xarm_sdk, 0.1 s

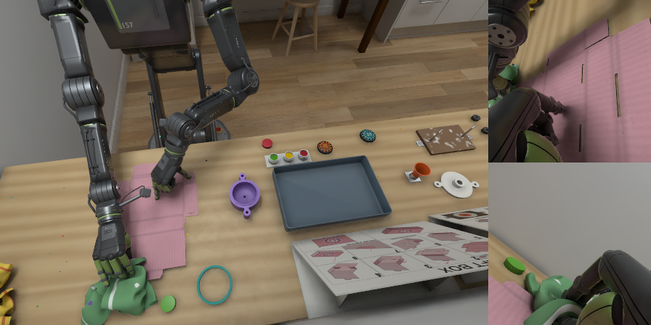R 788 -81 36, 65 11 -76, 74 13 66, 1, tips 16 33 123, 21 49 125, 5 48 126, -12 47 122, -28 88 110. L 542 26 11, 21 13 -97, -53 85 0, 72, tips 12 11 123, 15 -107 123, 6 -44 74, -10 -40 66, -21 -39 60. Base. Camera 920 207 749, -51 7 -86, 14 99 0
right.set_servo_cartesian([788.2, -80.7, 36.3, 139.0, 0.1, 100.0])
right.set_gripper_position(5)
right.move_thumb(15.9, 32.7, 123.3)
right.move_index(20.9, 49.0, 125.2)
right.move_middle(4.6, 47.6, 125.9)
right.move_ring(-12.0, 46.8, 122.0)
right.move_little(-27.9, 87.6, 109.7)
left.set_servo_cartesian([542.4, 25.7, 11.3, 180.0, 14.4, -147.8])
left.set_gripper_position(634)
left.move_thumb(12.3, 11.4, 123.0)
left.move_index(15.0, -106.7, 123.2)
left.move_middle(6.0, -43.8, 74.2)
left.move_ring(-9.9, -39.8, 66.2)
left.move_little(-21.4, -39.1, 59.9)
base.move(0.0, 0.0, 0.0)

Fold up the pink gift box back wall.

right.set_servo_cartesian([788.5, -80.5, 36.1, 139.0, 0.1, 100.0])
right.set_gripper_position(0)
right.move_thumb(19.3, 65.7, 107.7)
right.move_index(18.6, 27.3, 113.6)
right.move_middle(5.3, 36.6, 119.4)
right.move_ring(-12.0, 47.5, 121.9)
right.move_little(-27.9, 88.6, 109.7)
left.set_servo_cartesian([530.3, 30.8, 3.1, 179.7, 13.9, -147.9])
left.set_gripper_position(621)
left.move_thumb(18.3, 10.4, 124.0)
left.move_index(17.6, -108.5, 122.7)
left.move_middle(5.8, -44.0, 74.3)
left.move_ring(-9.9, -39.7, 66.2)
left.move_little(-21.2, -39.2, 60.3)
base.move(-0.1, 0.0, 0.0)
